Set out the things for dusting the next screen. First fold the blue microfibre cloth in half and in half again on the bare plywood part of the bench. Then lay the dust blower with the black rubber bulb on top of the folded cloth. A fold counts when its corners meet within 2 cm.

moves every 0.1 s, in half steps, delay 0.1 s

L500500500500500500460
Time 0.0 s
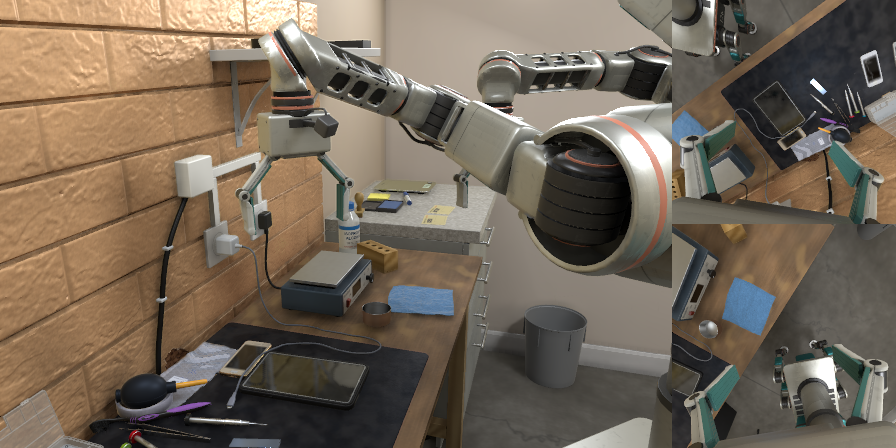C517 R581578534500600500591500542144e663514552 L482565459500600500409500459144e547528505

R517500508 L502490487494494500460
R540500518 L509474466484486501460
R565500529 L520454446471474500500
R581500537 L533438432459466501460
R586500540 L544428429451460504460
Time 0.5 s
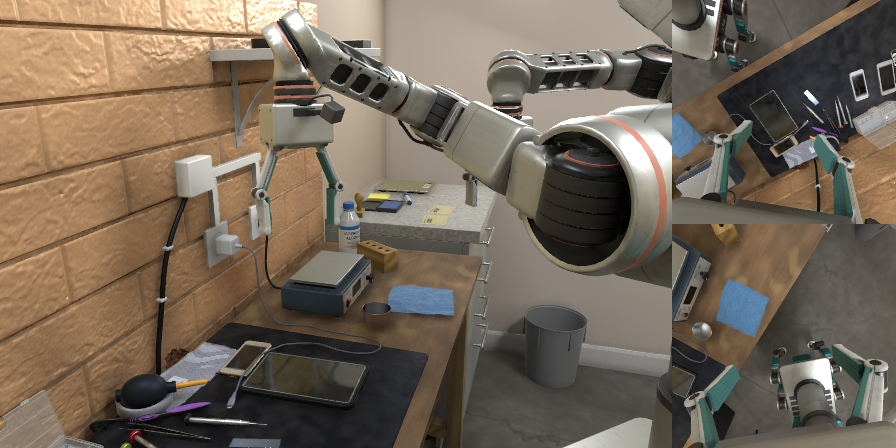C517 R590578538499600500591500542144e672513557 L485559451500599486415493448090e547529505

R589500541 L555424430446458507460
R589500541 L566422439442458508470
R591500541 L575420449440460509500
R589500541 L585420461438460509500
R589500541 L594420471438460509500
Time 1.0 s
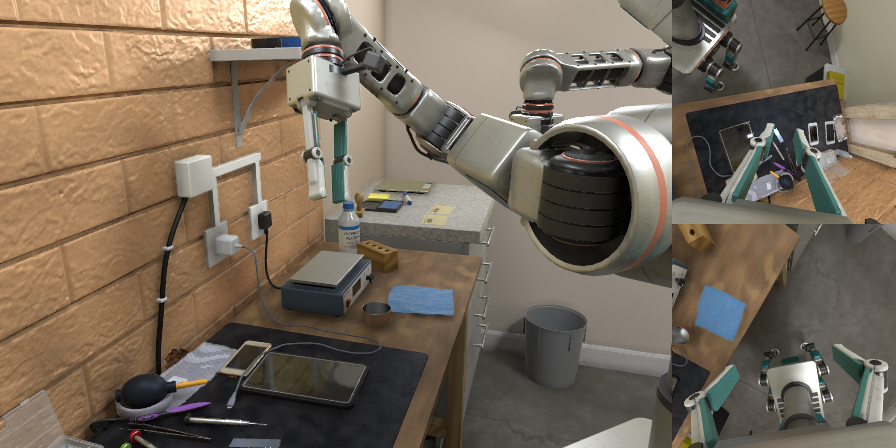C517 R609578547499600500591501542144e692513563 L499542439504585448434462434034e552539508

R588500539 L601422481440458509500
R590500539 L607422490441458506500e520574505
R590500539 L608424498443456506500e497584497
R589500541 L608426506443452506500e485584490
R589500541 L607430517447448505500
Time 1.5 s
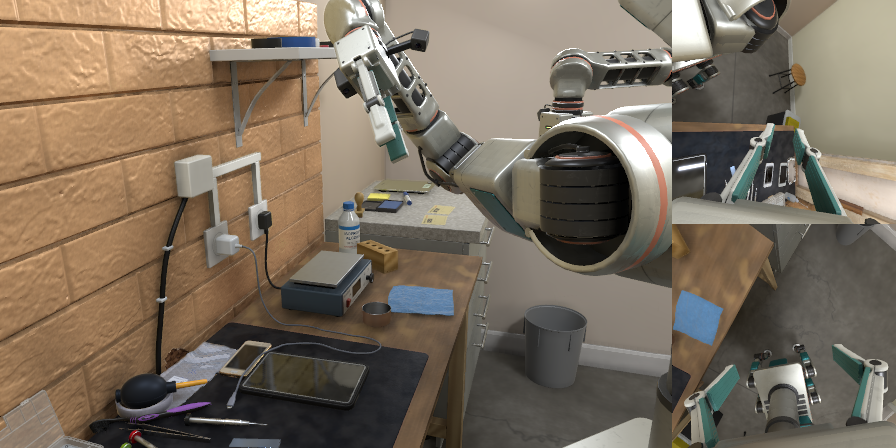C517 R628578555499600500591501542144e713513565 L521525436519557420458431441034e555555509

R589498541 L609432525449446504500
R591498541 L610438535456442504500
R589500541 L609442546460438505500e466538485
R581500537 L601454556467434507500e455530482
R571500531 L597468564474432510500e450524479
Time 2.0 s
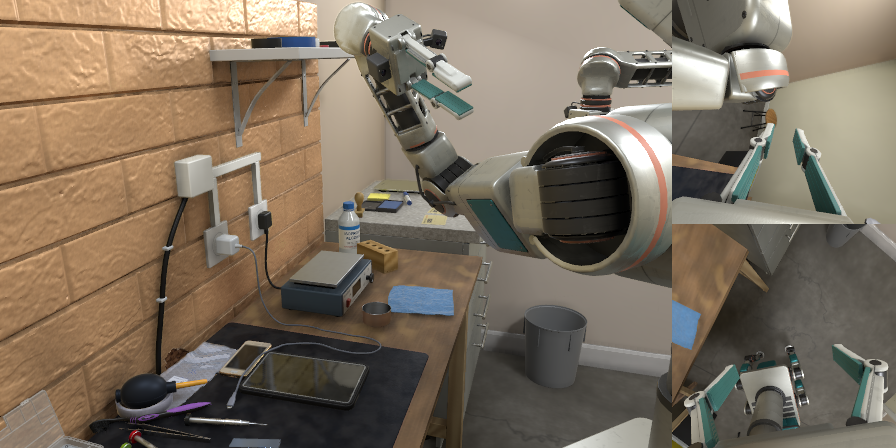C517 R647578564499600500591501542144e732515562 L544512444552532421485412454034e552564507

R550500523 L588488566481430514500e428528467
R529500513 L578506567488428516500e384544438
L557528569495428518500e338560399
L535546571499428519500e314560360
L523564581502430522500e323552339
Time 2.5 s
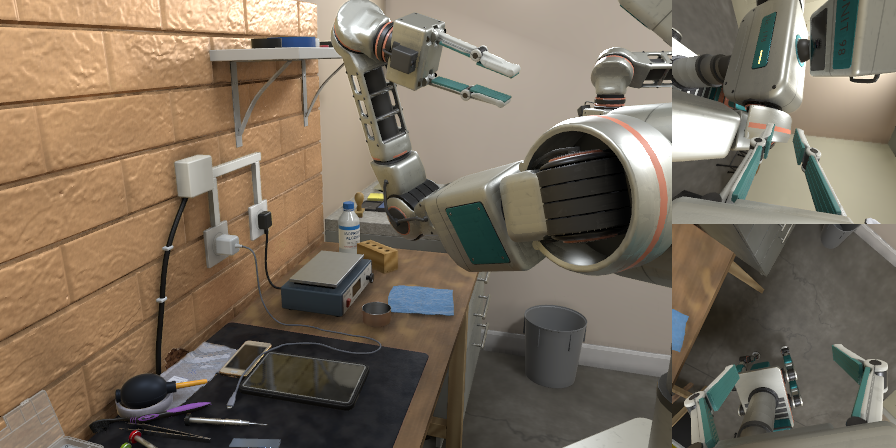C517 R654578567500600500591500542144e738515561 L560514458581534452517408463034e527573492

L517580595501436527500e344534328
L511594609501446533500e361508321
L504606615500458537500e377476325
R500500500 L495616614501466541500e398450348
L486622610500472544500e432446393
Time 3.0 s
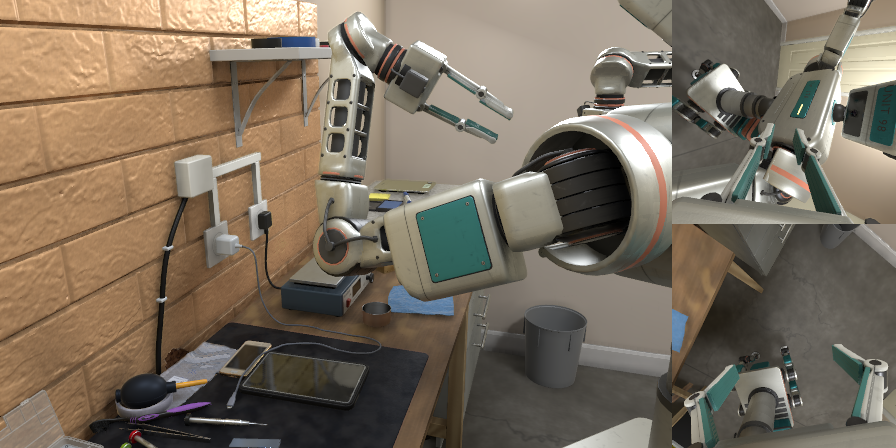C517 R654578567500600500591500542144e738515561 L563533481582554482550417475034e498574458

L477624607503476545500
L470624604503482545500
L464626600504486544500
L462626598504488544500
L457626596504490544500
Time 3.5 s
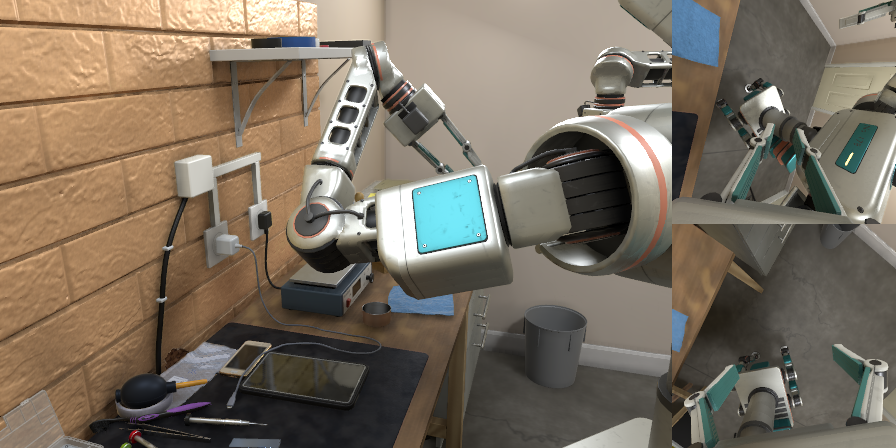C517 R654577567500600500591500542144e738515561 L558560503563578492576437483034e493565450

L454624594506492544500e504484522
L450624593507496546500e508490527
L447624592507498546500e512494534
L445624591507500546500e515496537
L444622589506502544500e518502541
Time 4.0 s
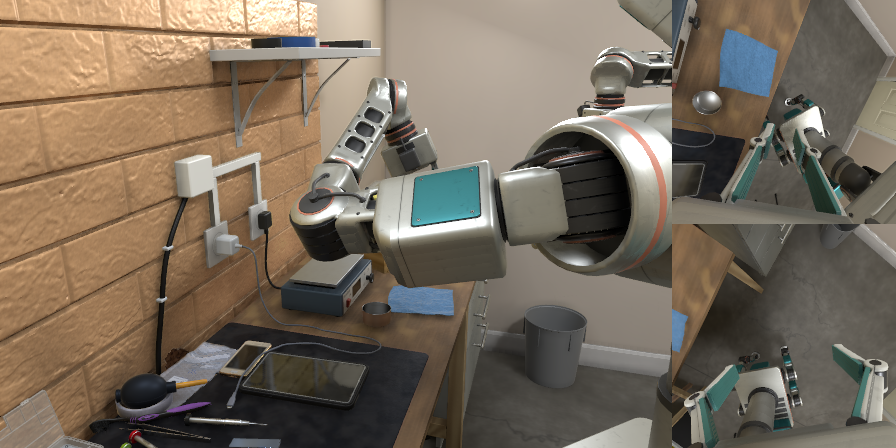C517 R654577567500600500591500542144e738515561 L548587523535594496592465484034e494563456

L443620585506502544500
L445618583506504544500
L448604573507504540500e520498540
L455588561506506536500e518498534
L468558542505504526500e513498523
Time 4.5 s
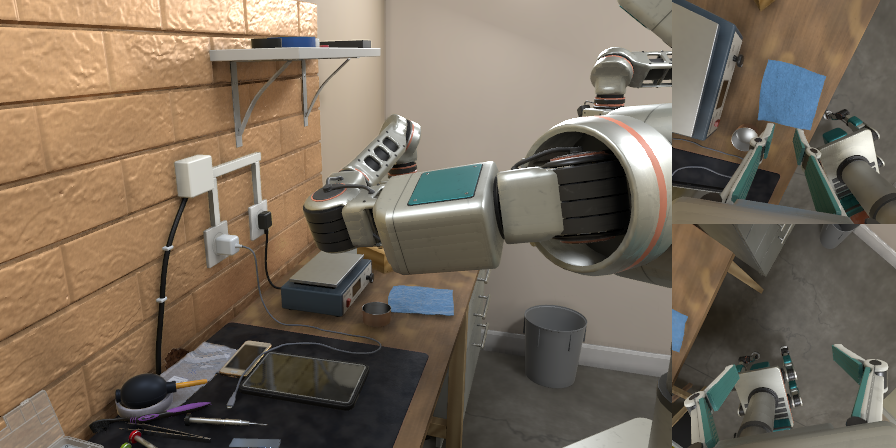C517 R654578567500600500591500542144e738515561 L537611539506600498598494481034e499563465

L484530523
hold
hold
hold
L491516513
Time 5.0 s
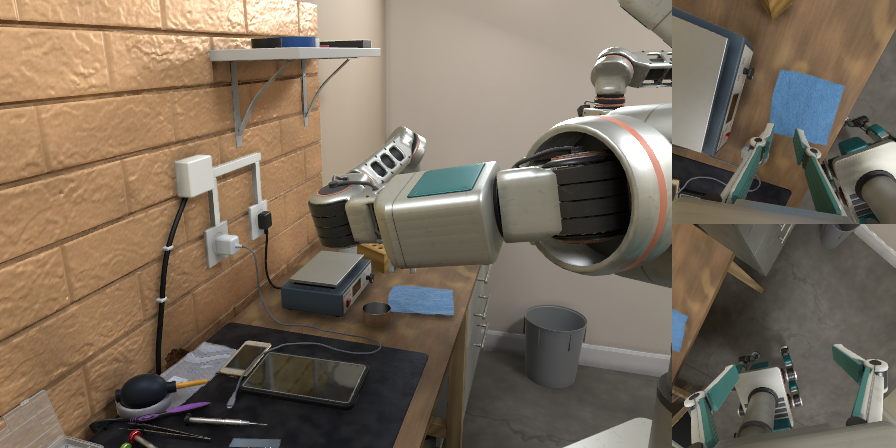C517 R654577567500600500591500542144e738515561 L535615542500600500598500480034e500563467

L482536526501500498500
L476560538499500496500
L474576541498500494500
L479582535
L486580523501500498500
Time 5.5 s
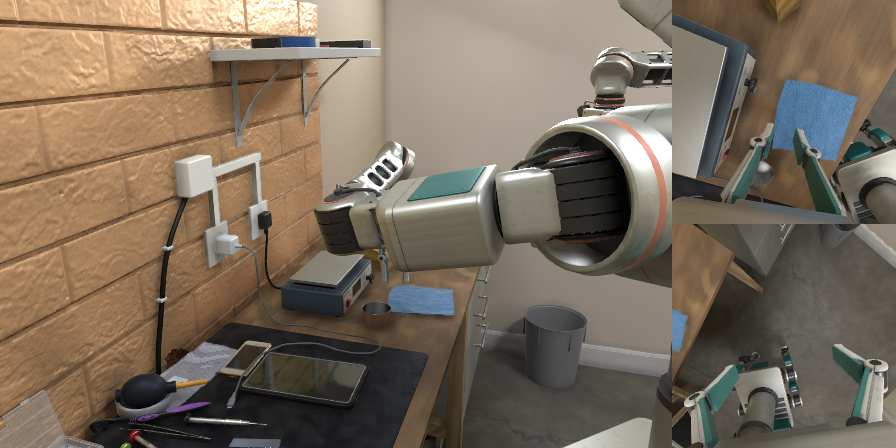C517 R654578567500600500591500542144e738515561 L530627549503600498598497480034e503569470

L493566512
L497550505
L500528500
L500512500
hold
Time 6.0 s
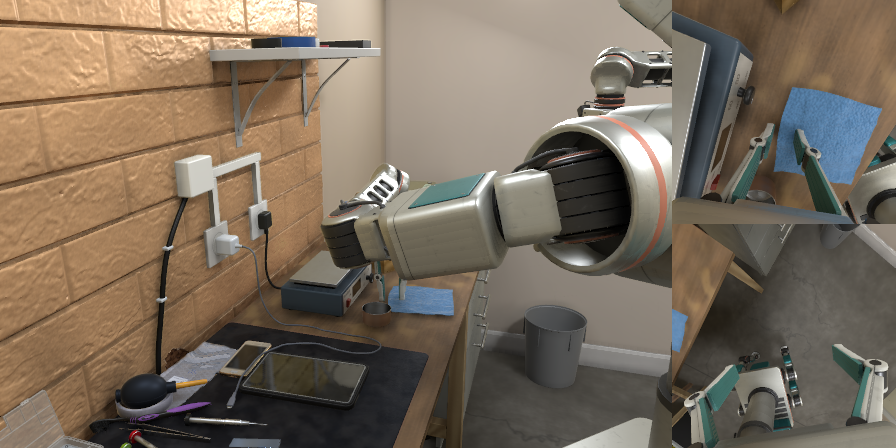C517 R654577567500600500591500542144e738515561 L530636551503600499598497480034e505573470

hold
L500506500499500498466
hold
hold
L500504500500500500500
hold
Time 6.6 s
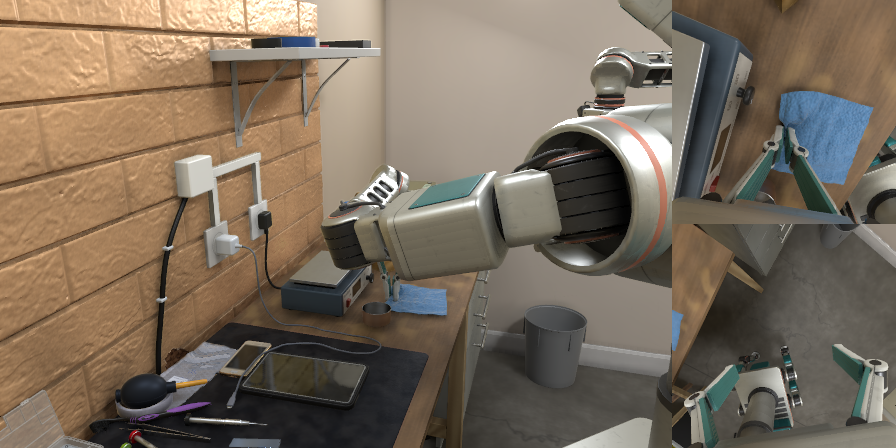C517 R654578567500600500591500542144e738515561 L530637551504600499598496480002e505574470

hold
hold
hold
L506482498504500513500
L512464497506500527500e493460510
L522450496510500541500e494434523
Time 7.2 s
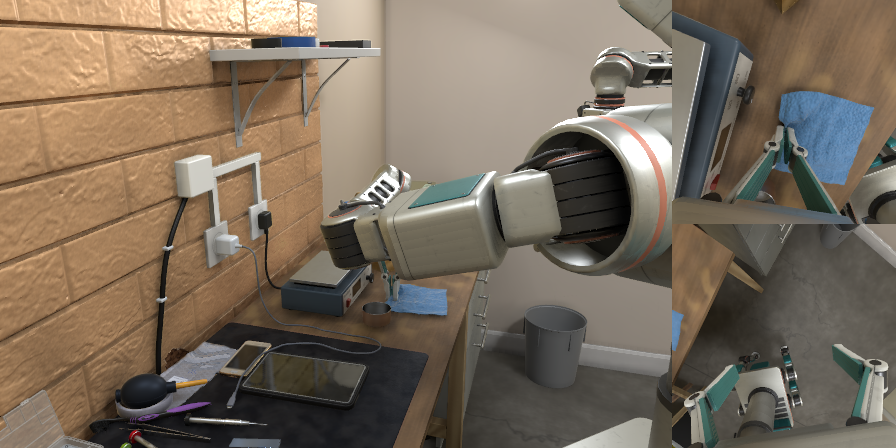C517 R654578567500600500591500542144e738515561 L530635550498600501598503480002e504572470

L529448494509498545500e501418533
L539456491509498547500e513414544
L547462491509500545500e527410557
L553470489509500547500e542410567
L557478488509500547500e559412577
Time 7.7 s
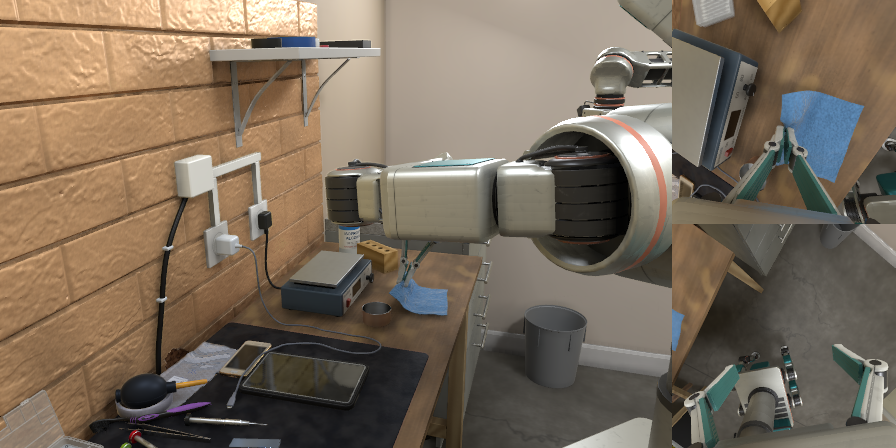C517 R654578567500600500591500542144e738515561 L539625549464593509591537482002e508554479

L558490485509500547500e578418584
L561500487509500547500e598424588
L559510487509500547500e620434592
L557518488511500547500e638448589
L551528488511498545500e651466584
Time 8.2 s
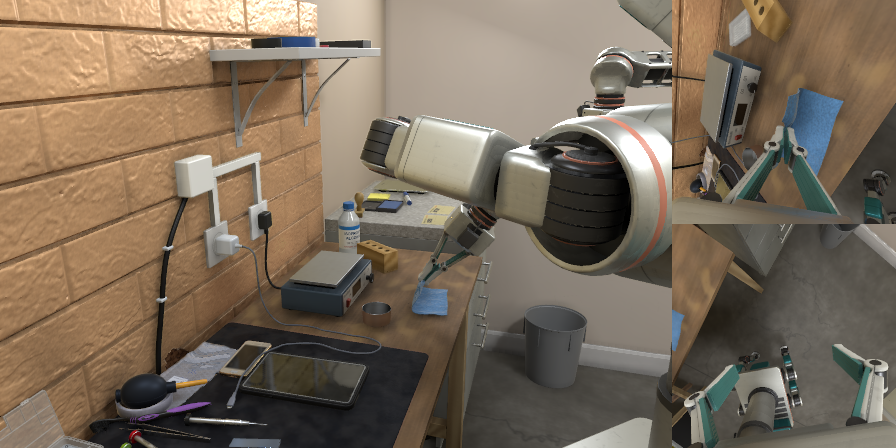C517 R654578567500600500591500542144e738515561 L551626546435574515573567486002e529538498

L543534490510498543500e653486570
Re501508502 L533542493507500531500e621512551
L526544495504500520500
L515536496
hold
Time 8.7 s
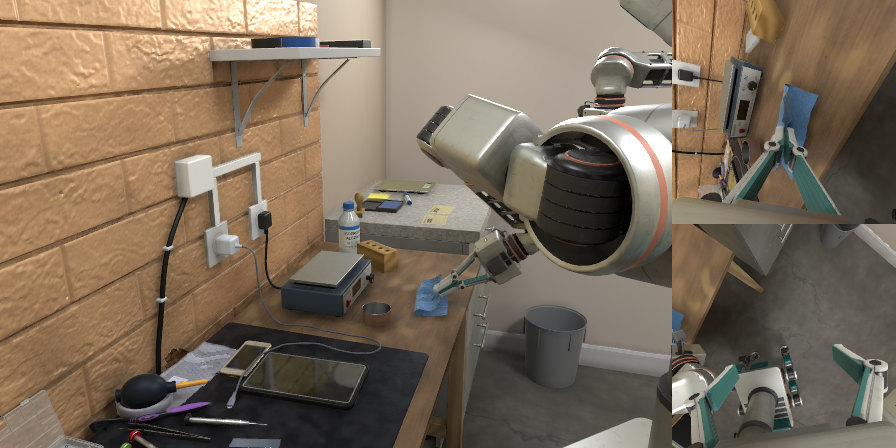C517 R654578567500600500591500542144e738516561 L558634544420557518556582490002e553540508

hold
hold
hold
hold
L500500500500500500516
hold
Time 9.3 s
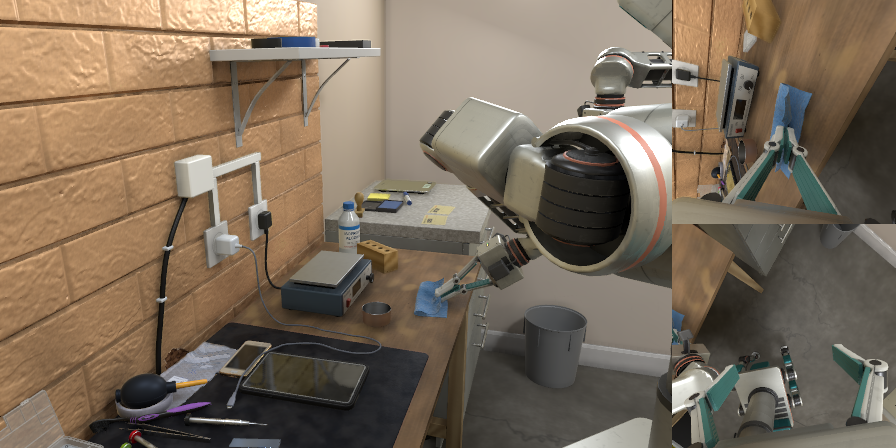C517 R654578567500600500591500542144e738516561 L559635544420557518557582490002e553541509

hold
hold
hold
L508494498501498498500
L518484497503492495500
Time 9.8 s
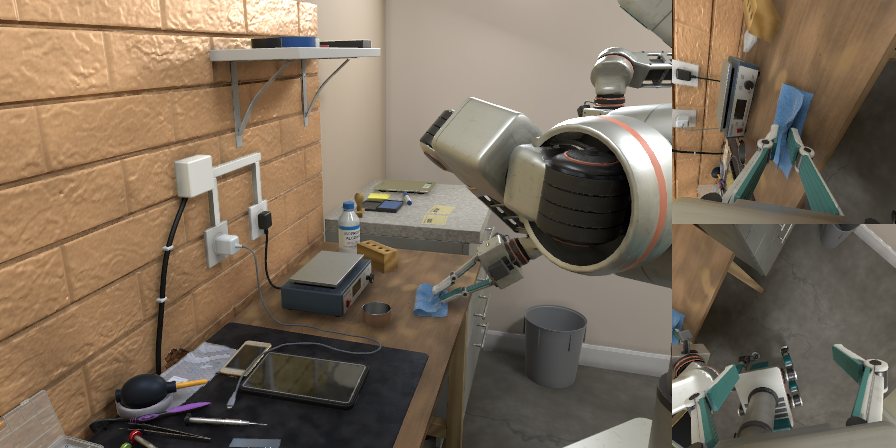C517 R654578567500600500591500542144e738516561 L559635544420558518557582490018e553540509

L520478498507484490500
L516480504510474483500
L508486506513466480500
L504488507514462477500
L504490505514462477500
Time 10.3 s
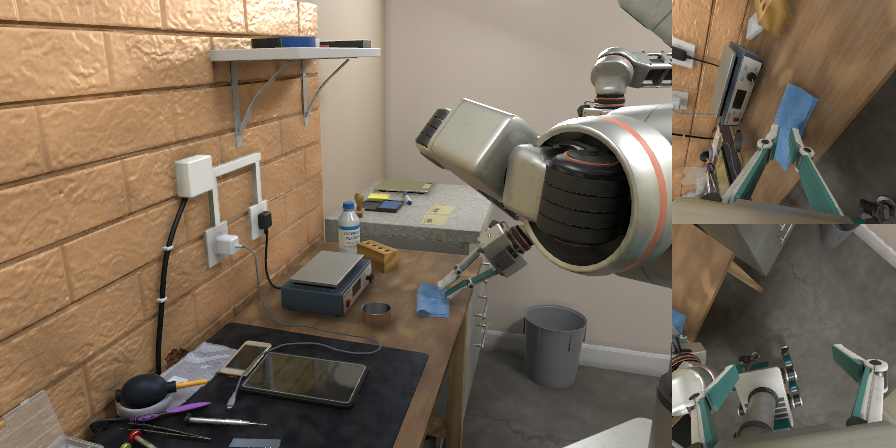C517 R654578567500600500591500542144e738516561 L562631544425566508566575507018e549540507

L504488505516462475500
L504490505516464475500e465498487
L502488508516464477500
L503488510514462477500
L504488507514462477500
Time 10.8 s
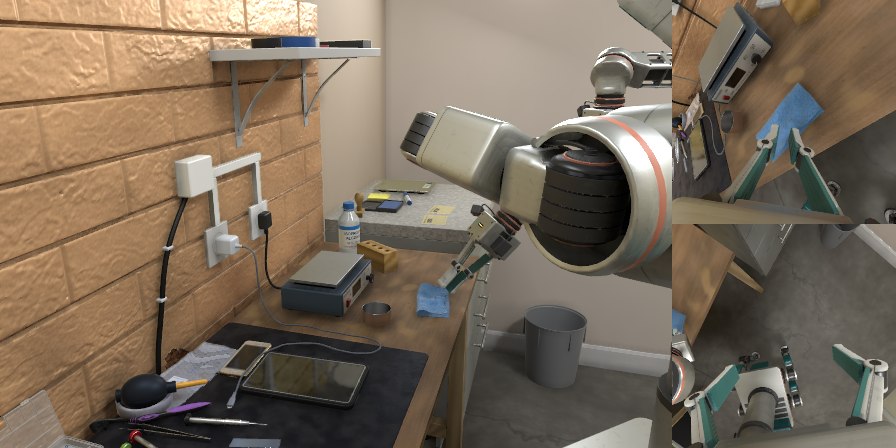C517 R654578567500600500591500542144e738516561 L563628546437578497573560534018e541540505

L502490508514462475500
L502490508514464475500
L500490508516464477500
L500490508514462477500
L500490508514462477500
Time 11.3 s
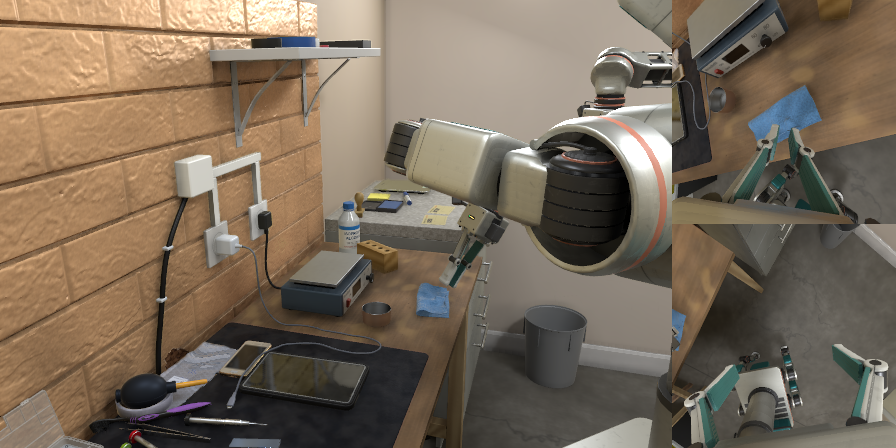C517 R654577567500600500591500542144e738516561 L563626547454588490568542560018e532543500

L500490508514462475500
L498492507516464477500
L498490507516464477500
L500492506514464477500
L500490508514462475500
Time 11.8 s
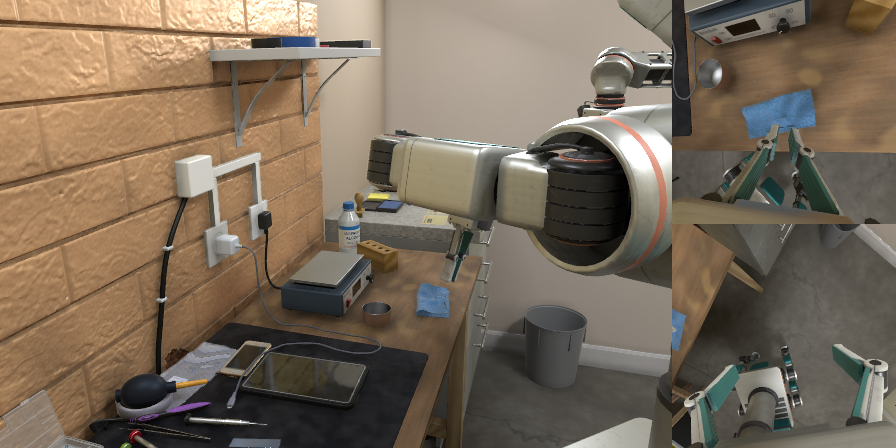C517 R654577567500600500591500542144e738516561 L563624549473596491555523581018e523549495

L500492508514462475500
L498492507516462477500
L498492507514464477500
L500492506514466477500
L499494504511470480500
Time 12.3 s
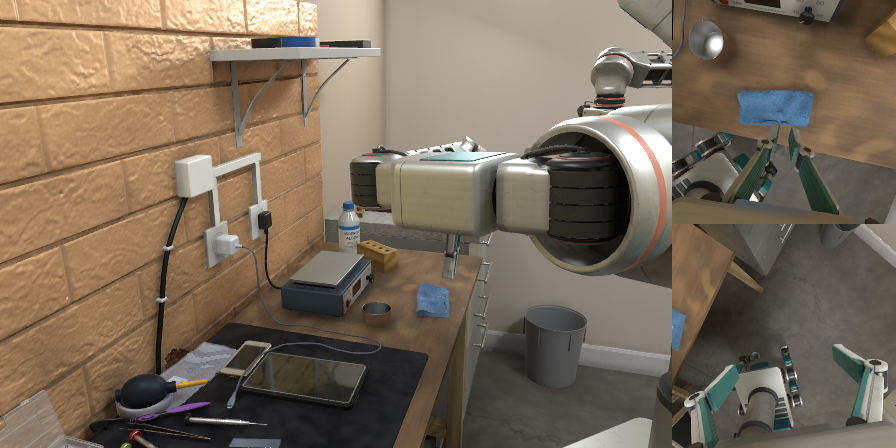C517 R654577567500600500591500542144e738516561 L563622551493600496533506594018e515556487

L499496504508476485500
L499498502506486492500
hold
hold
L500500500
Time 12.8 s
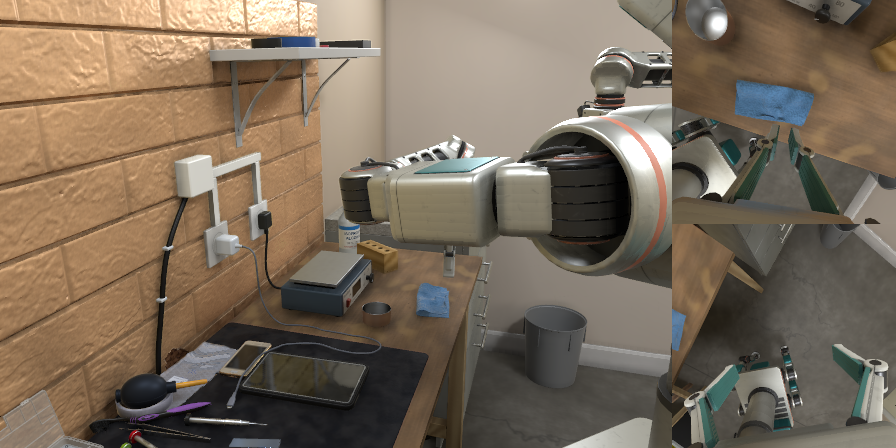C517 R654577567500600500591500542144e738516561 L563621551500600500523500597018e512559484

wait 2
L488512522496498499520
L477526544494496500500
L470552556490496501500
L475572549490496503500
L484574530492496502500
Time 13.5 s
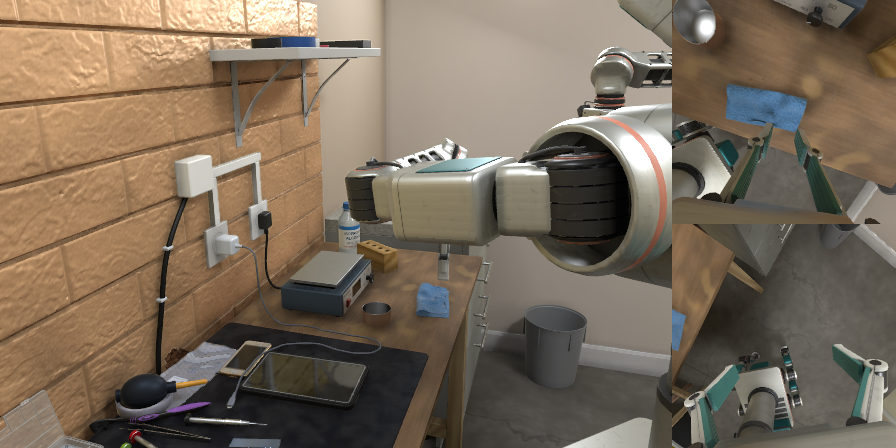C517 R654578567500600500591500542144e738516561 L560627558500600496521504598038e518561489

L492562515
L497538505
hold
hold
hold
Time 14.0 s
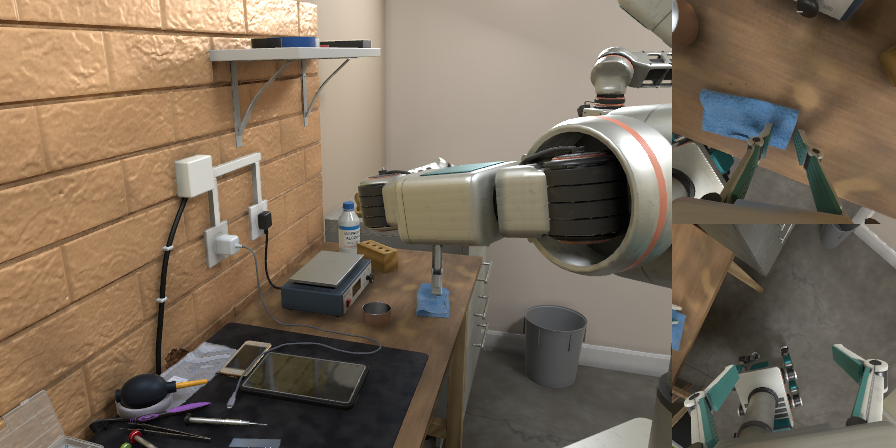C517 R654577567500600500591500542144e738516561 L558636561499600494519507598038e521564490

hold
hold
L499506498498500501462
hold
hold
hold
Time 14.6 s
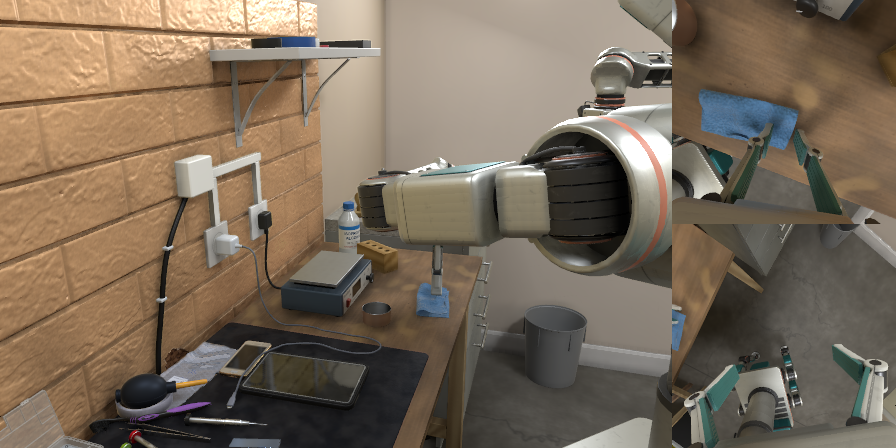C517 R654578567500600500591500542144e738516561 L558636561499600494519506598027e521565490

hold
hold
hold
hold
L498484494512500499500
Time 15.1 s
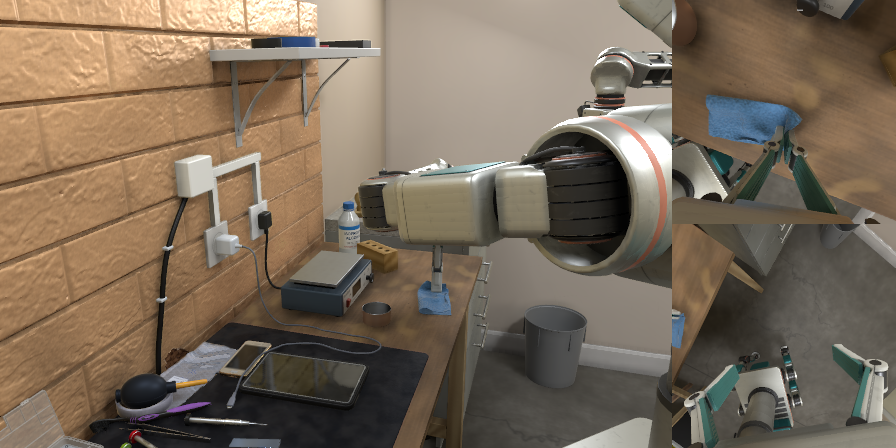C517 R654577567500600500591500542144e738516561 L558637561499600493519507598002e521565490

L499468488526500497500
L496454480538502493500e428518425
L497452474541500490500
L494456466540500488500
L493462460540500488500
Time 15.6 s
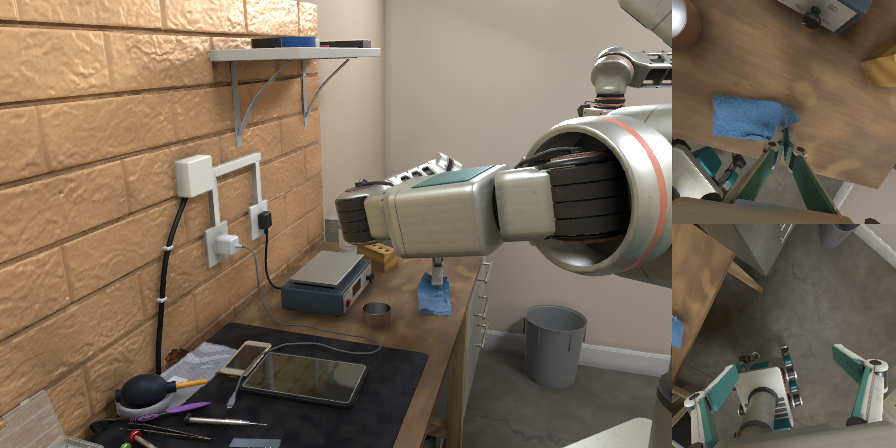C517 R654577567500600500591500542144e738516561 L558629557503598517519482597002e508568476

L493468454542500486500
L493474448542498486500
L493484446542498486500
L492492444542498486500
L492500444542496486500
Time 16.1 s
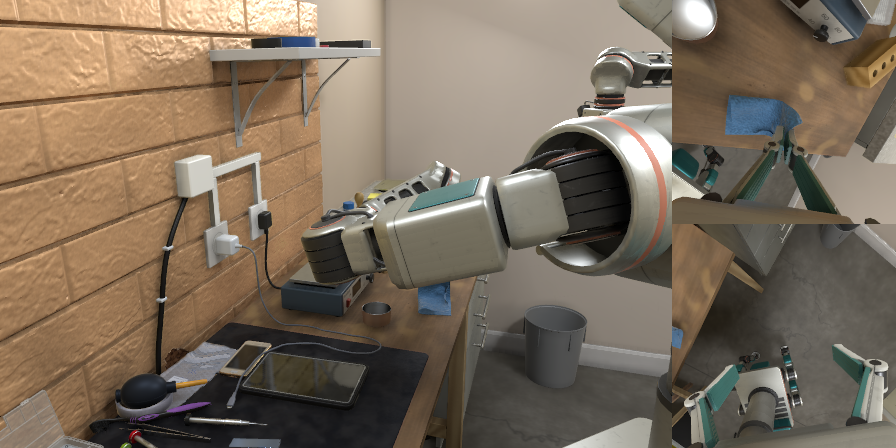C517 R654577567500600500591500542144e738516561 L556624546512588546515452587002e496576450

L494506443542496486500
L495514445542496488500
L496520449540496488500
L498520463533496491500
L499516475523498493500e508516427
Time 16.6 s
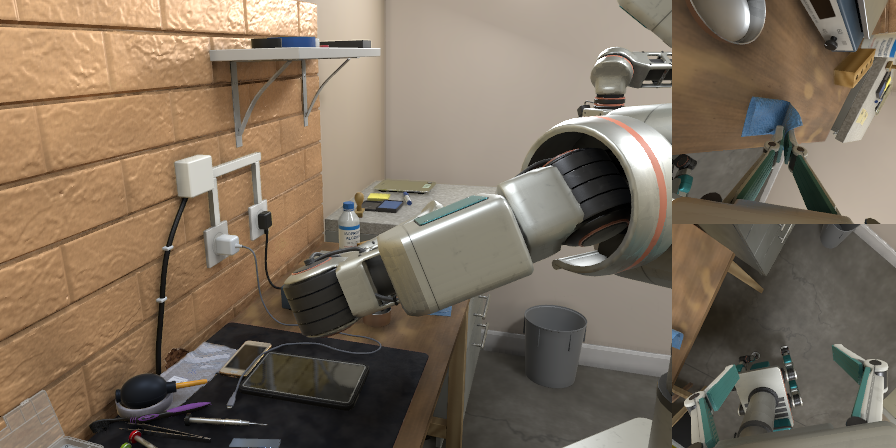C517 R654577567500600500591500542144e738516561 L554626535517569570506428569002e493582421

L498512486515498496500e511518451
L506508492512500499500e518534462
L520504498512504499500e541574463
L521504502514504498500e570610453
L502510493512498499500e595630431
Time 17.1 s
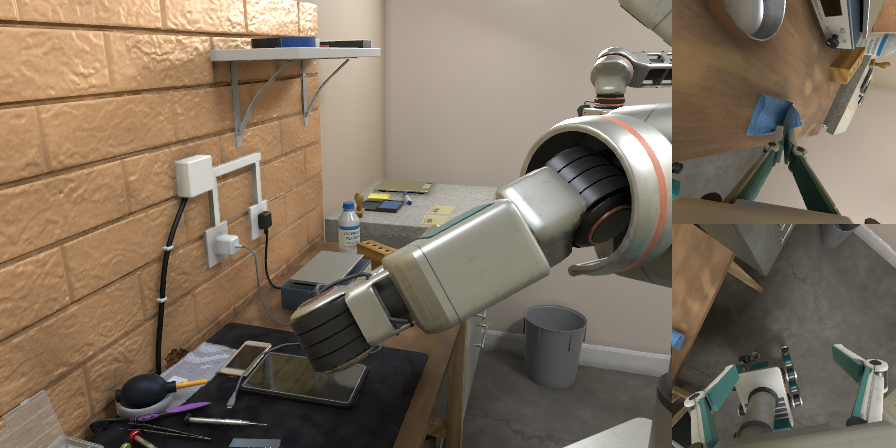C517 R654577567500600500591500542144e738516561 L557628533520561576506421562002e499592412

L478526481508492500500e594608421
L474540474504492501500e569568430
L484540480
L495526489
hold
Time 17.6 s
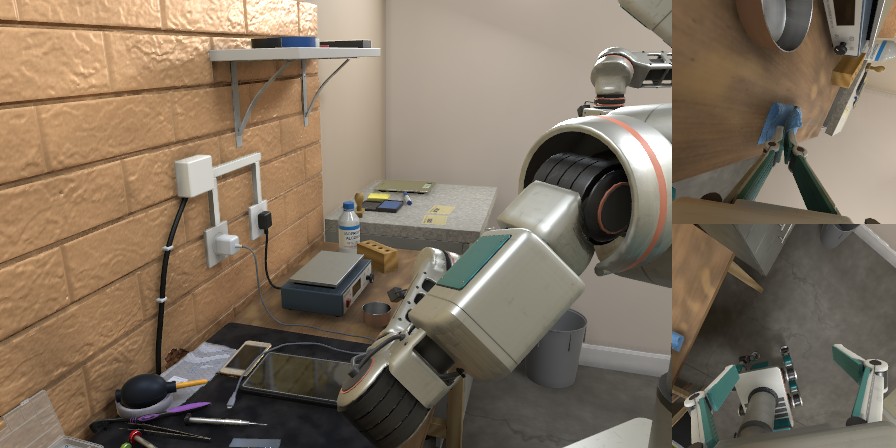C517 R654578567500600500591500542144e738516561 L554634530518558579503419559002e512607400

hold
hold
L501500502500500500516
hold
hold
hold
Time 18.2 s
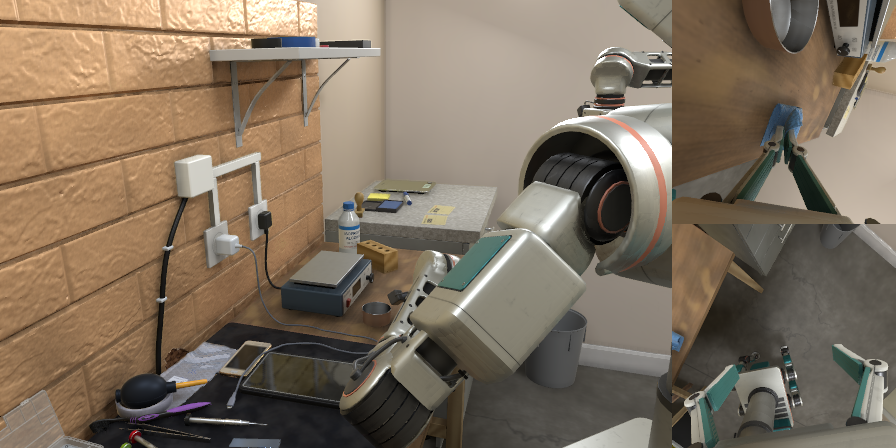C517 R654577567500600500591500542144e738516561 L554634530517558579503419559012e512607400

L499500498
L499492490494500502500
L499482484488500501500
L500476485476500505500
L502476491464500506500
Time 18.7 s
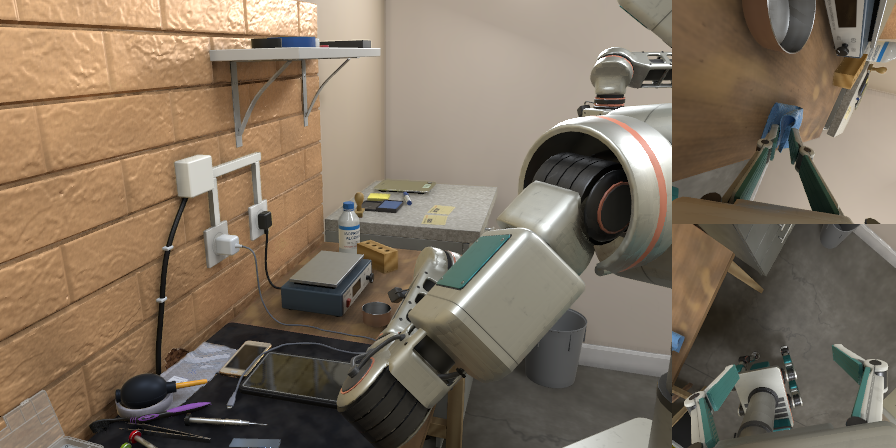C517 R654578567500600500591500542144e738516561 L554632528517562577504422562019e509605402

L502476501457500508500
L504478505453500509500
L505478509453500509500
L507478510451500510500e472444648
L508480514451500510500e472424649
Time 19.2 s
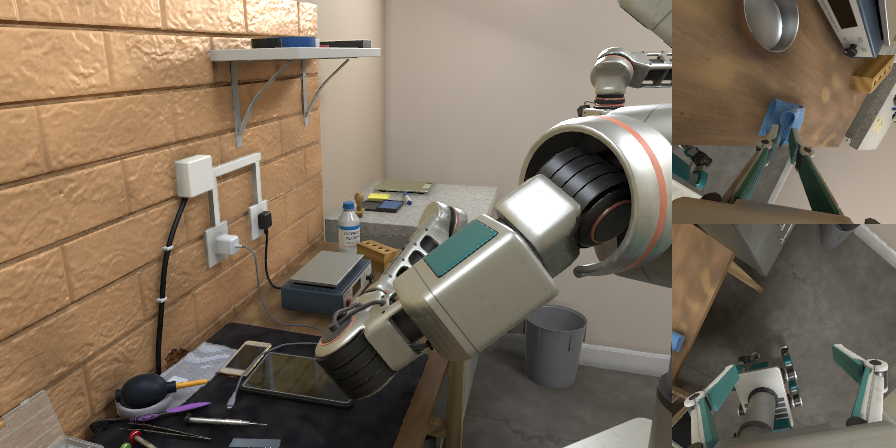C517 R654577567500600500591500542144e738516561 L555628529512583554508445583019e502598429

L509480516451500510500e476406646
L507482519453500509500e485398637
L506482521453500511500e495396628
L506482521455500511500e509404618
L506484519457500510500e522420606
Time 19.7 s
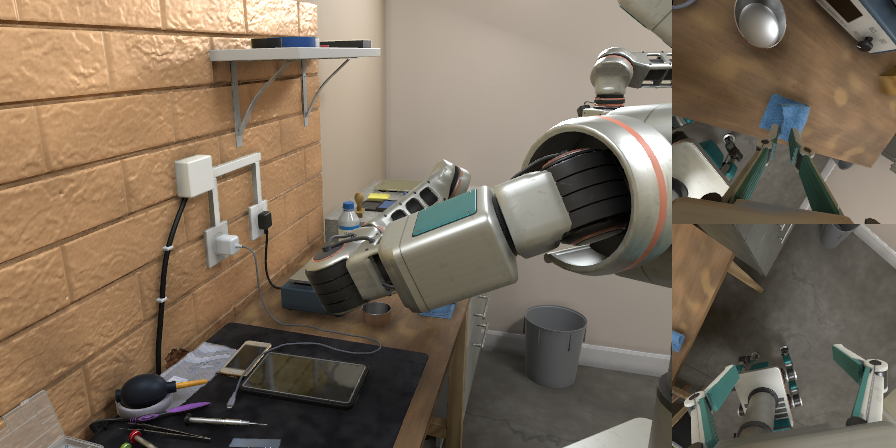C517 R654577567500600500591500542144e738516561 L557624532505597522512478597019e500578458

L504488515465500508500e526442584
L503490512473500506500
hold
hold
hold
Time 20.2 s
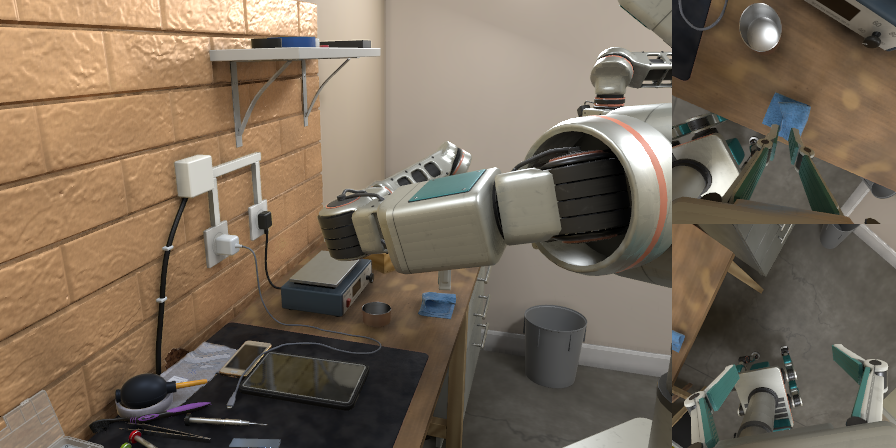C517 R654578567500600500591500542144e738516561 L557622535500600500512500599019e504569471

hold
L506508500504506499540
L511516501510514497540
L513528501515524496540
L510536499520530496540
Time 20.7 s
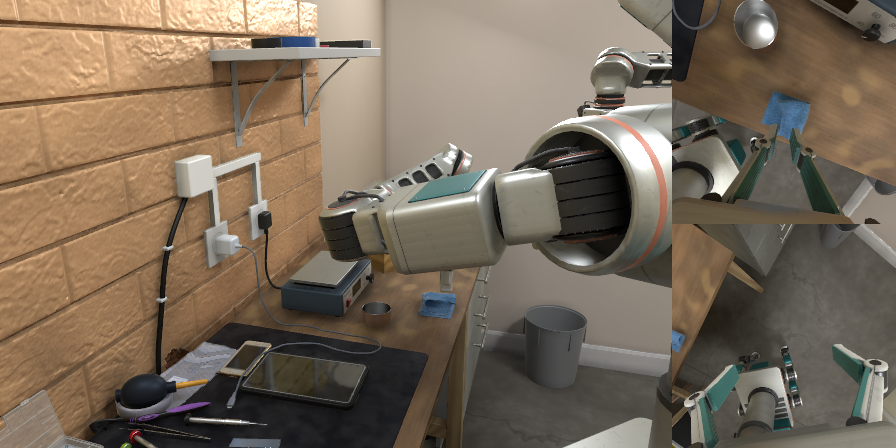C517 R654578567500600500591500542144e738516561 L559624535501600505519495598044e504571469

L506544498518528497525
L504548499515524496500
L502546499510516497500
L500542500
L500528500
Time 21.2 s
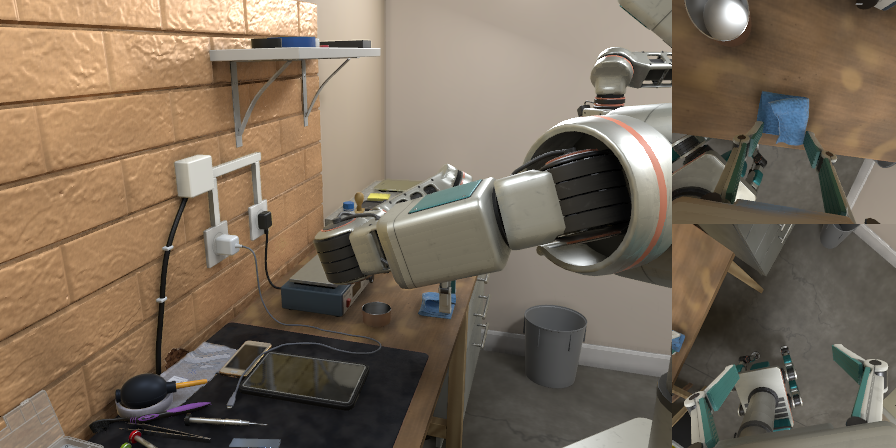C517 R654577567500600500591500542144e738516561 L560634535505599514534485593069e502578462

hold
L499506498
hold
hold
hold
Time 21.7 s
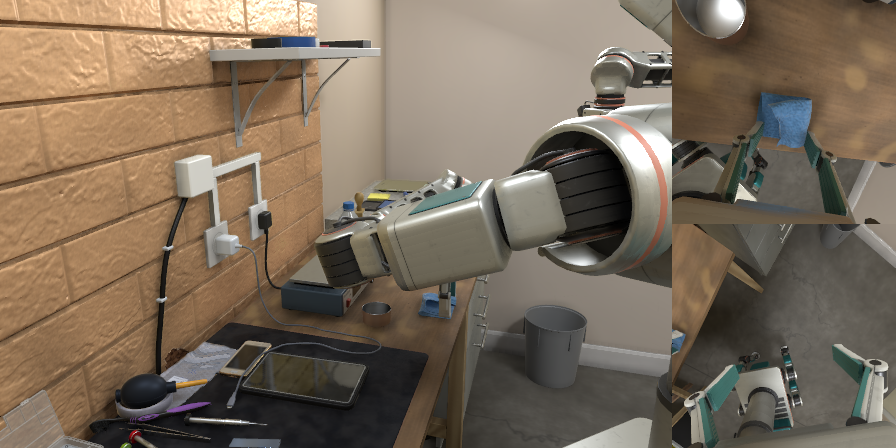C517 R654578567500600500591500542144e738516561 L560635535505599514534486593069e502579462

L494506487504500499490
L490504474508500498490
L488504466509498495490
L489502470509500495490
L494502479507500496490
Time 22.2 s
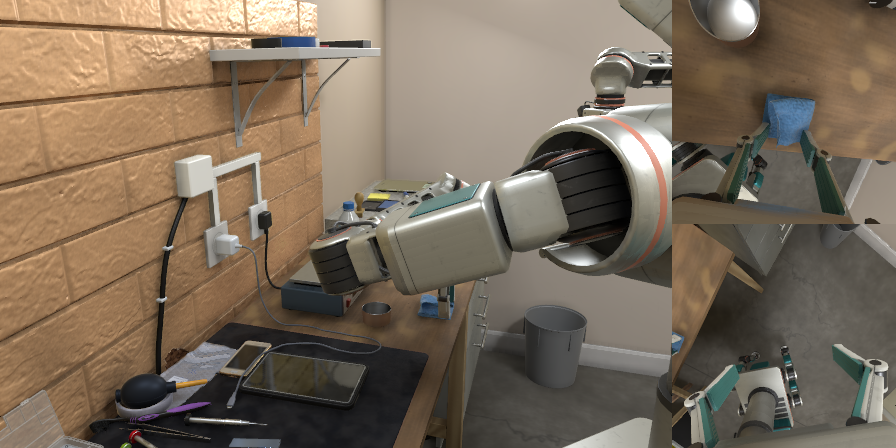C517 R654578567500600500591500542144e738516561 L558635531507598518534481592056e499580455

L497502488504500499490
L498502494502500499490
L499502498
hold
hold
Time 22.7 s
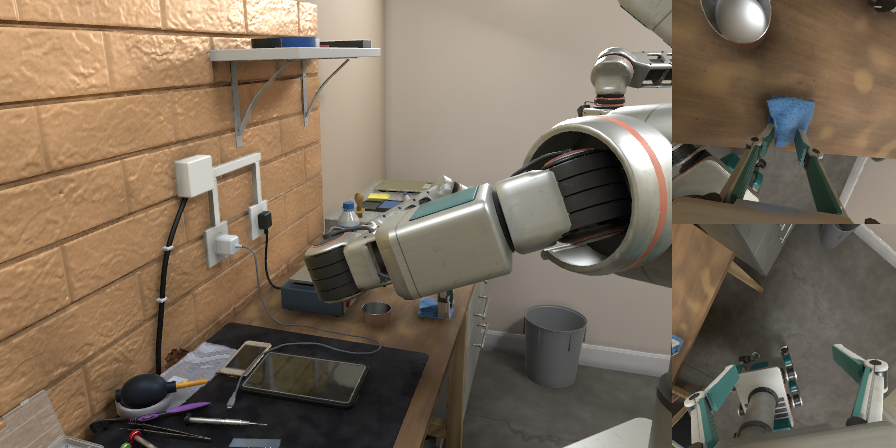C517 R654577567500600500591500542144e738516561 L557635529507598520534479592039e498580452

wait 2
L501506502488500503500
L501508504477500509500
L502510506472498510500
L502510506474498510500
L501508502481500507500
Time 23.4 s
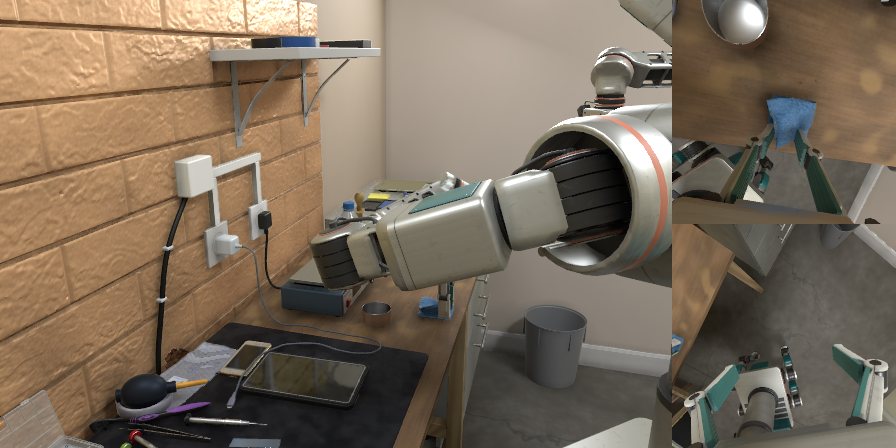C517 R654578567500600500591500542144e738516561 L558636530502600507534493594039e501577461

L500504500
L498488494
L498468492
L495444497498500501500
L495428504496500501500
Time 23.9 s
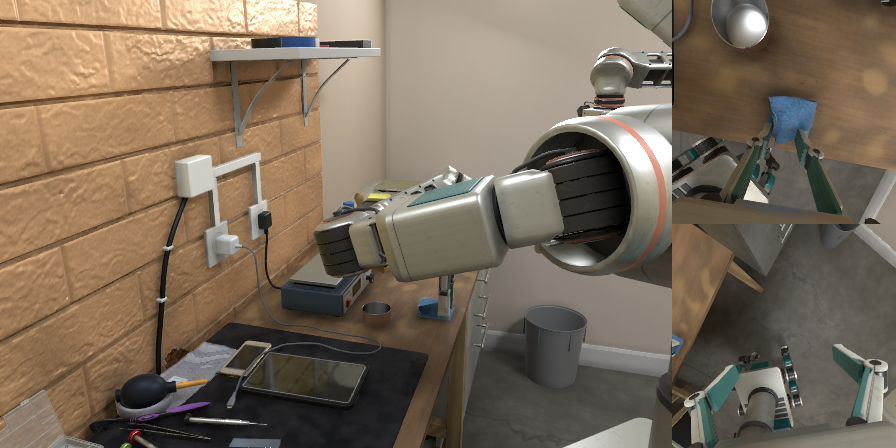C517 R654578567500600500591500542144e738516561 L557631529501600503534497594040e502573464

L493434510
L494448516494500502500
L498470513
hold
hold
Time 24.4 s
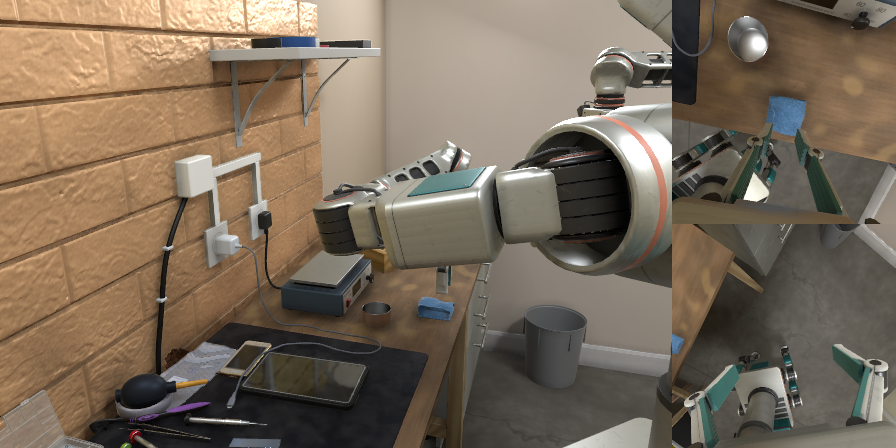C517 R654578567500600500591500542144e738516561 L556621532500600500534500594040e502566468

hold
hold
L498518513498500501460
L497538526496500501500
L498562528492500502500
L500572521492500502500
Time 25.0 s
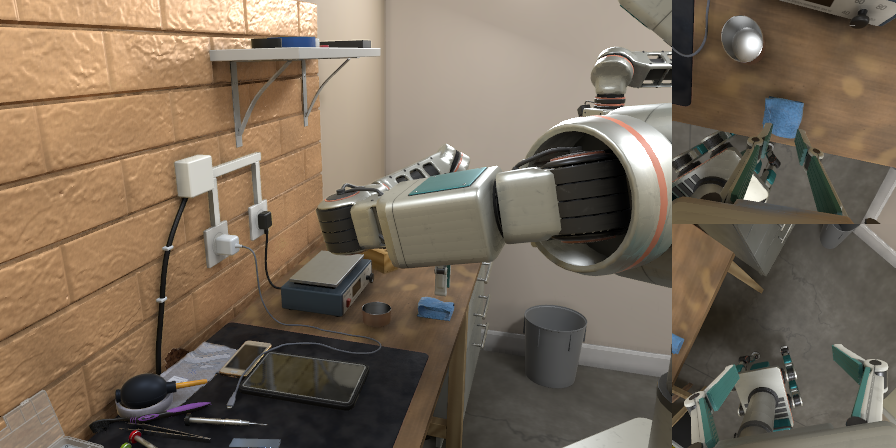C517 R654577567500600500591500542144e738516561 L556626535499600497534503594024e504568471

L499566513
L499552504
L499530502
L500514500
hold
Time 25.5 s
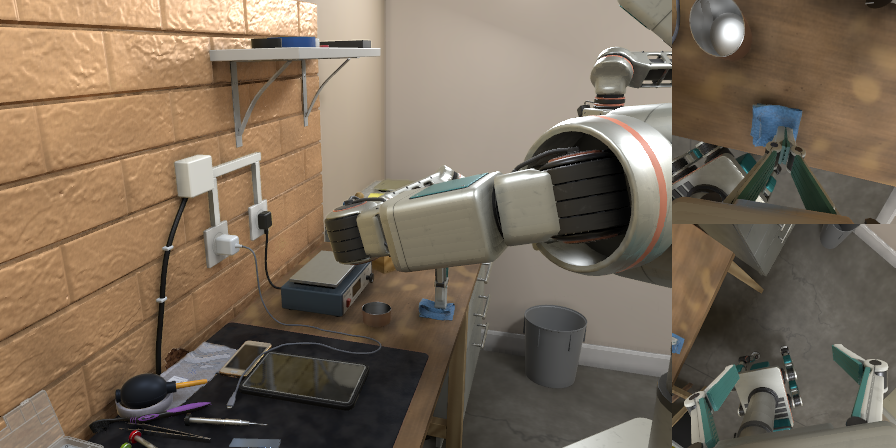C517 R654577567500600500591500542144e738516561 L556636536498600495534505594000e506573472

hold
hold
L498502494500500500540
L496500487500500500540
L491498476500500500540
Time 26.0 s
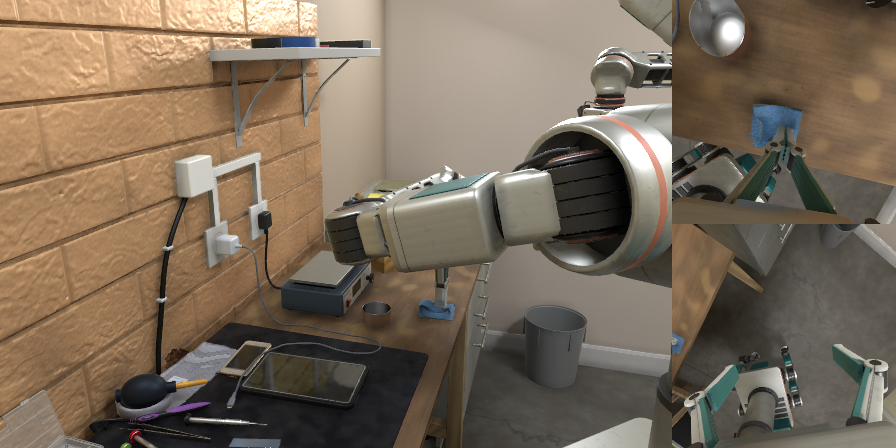C517 R654578567500600500591500542144e738516561 L556636536498600496534505594012e506573471

L489500468498500501529
L491502476
L496498485
L498480492500500500500
L500458494502500499500
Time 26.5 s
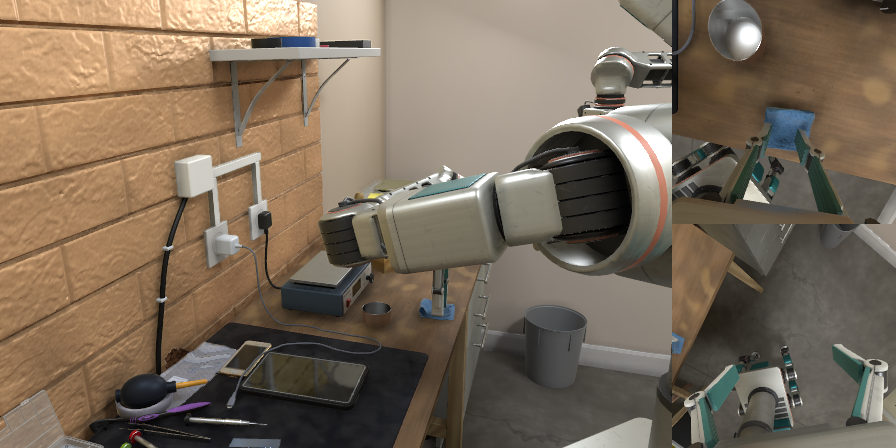C517 R654578567500600500591500542144e738516561 L554635531498600495534505594042e503572468

L508434483506500498500
L514426469506500498500
L517440458506500498500
L517462458503500497500
L513482471
